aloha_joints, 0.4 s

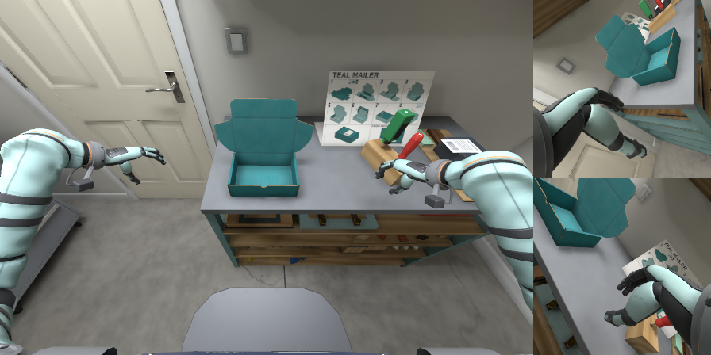R joints 6 55 13 127 88 -90 34, 421 -334 145, 13 5 -99, 93 34 14, 40, tips 12 13 105, 18 66 105, 3 65 105. L joints 16 55 11 111 105 -90 7, 459 347 151, 14 -11 -98, -76 63 -18, 73, tips 13 3 104, 17 -81 105, 3 -82 105. Torso joints 282. Base. Head 0 46. Camera 116 6 544, 63 0 -78, 0 -100 0
[0.271, 0.956, 0.191, 1.936, 1.831, -1.579, 0.118, 0.90, 0.013, 0.003, 0.104, 0.017, -0.081, 0.105, 0.003, -0.082, 0.105, 0.104, 0.955, 0.229, 2.213, 1.527, -1.570, 0.590, 0.50, 0.012, 0.013, 0.105, 0.018, 0.066, 0.105, 0.003, 0.065, 0.105, 0.282, 0.000, 0.000, 0.000, 0.002, 0.803]

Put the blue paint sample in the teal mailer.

[0.274, 0.958, 0.186, 1.943, 1.826, -1.580, 0.128, 0.90, 0.013, 0.003, 0.104, 0.017, -0.082, 0.105, 0.004, -0.083, 0.105, 0.098, 0.953, 0.236, 2.206, 1.532, -1.565, 0.576, 0.49, 0.012, 0.013, 0.105, 0.018, 0.066, 0.105, 0.003, 0.065, 0.105, 0.282, 0.000, -0.061, 0.000, 0.003, 0.803]
